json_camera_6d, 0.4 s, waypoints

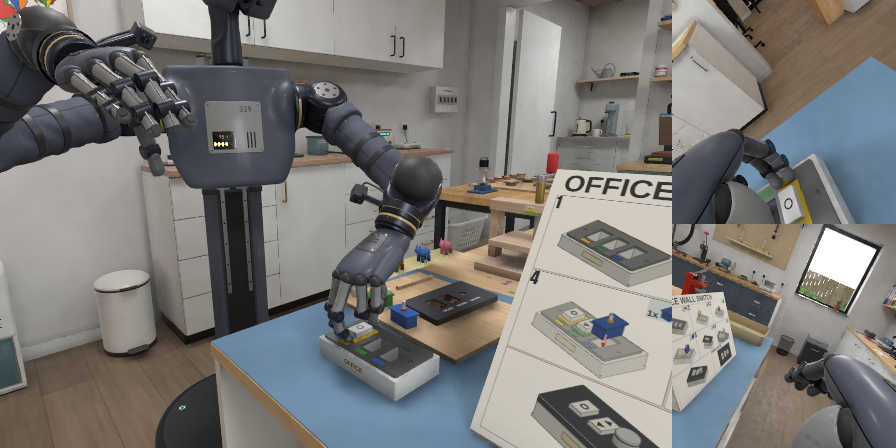R -173 -81 421, 51 86 7, 54 -26 -80, 96, tips 15 -12 123, 21 106 124, 4 106 125, -13 107 122, -28 104 102. L 32 141 579, 1 98 20, 74 -14 66, 41, tips 15 -18 125, 24 -74 125, 7 -74 126, -10 -40 66, -22 -39 60. Base. Camera 315, -2 -97 -23
{"right": {"position": [-0.173, -0.081, 0.421], "rotation": [0.672, -0.443, 0.594, 0.539, -0.257, -0.802], "gripper": 0.096, "thumb": [0.015, -0.012, 0.123], "index": [0.021, 0.106, 0.124], "middle": [0.004, 0.106, 0.125], "ring": [-0.013, 0.107, 0.122], "little": [-0.028, 0.104, 0.102]}, "left": {"position": [0.032, 0.141, 0.579], "rotation": [-0.672, -0.136, 0.728, 0.741, -0.142, 0.657], "gripper": 0.041, "thumb": [0.015, -0.018, 0.125], "index": [0.024, -0.074, 0.125], "middle": [0.007, -0.074, 0.126], "ring": [-0.010, -0.040, 0.066], "little": [-0.022, -0.039, 0.060]}, "base": [0.000, 0.000, 0.000]}

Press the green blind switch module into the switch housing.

{"right": {"position": [-0.173, -0.081, 0.421], "rotation": [0.672, -0.443, 0.594, 0.539, -0.258, -0.802], "gripper": 0.096, "thumb": [0.015, -0.012, 0.123], "index": [0.021, 0.106, 0.124], "middle": [0.004, 0.106, 0.125], "ring": [-0.013, 0.107, 0.122], "little": [-0.028, 0.104, 0.102]}, "left": {"position": [0.034, 0.117, 0.580], "rotation": [-0.672, -0.136, 0.728, 0.741, -0.141, 0.657], "gripper": 0.040, "thumb": [0.015, -0.018, 0.125], "index": [0.024, -0.074, 0.125], "middle": [0.007, -0.074, 0.126], "ring": [-0.010, -0.041, 0.066], "little": [-0.022, -0.039, 0.059]}, "base": [0.000, 0.000, 0.000]}
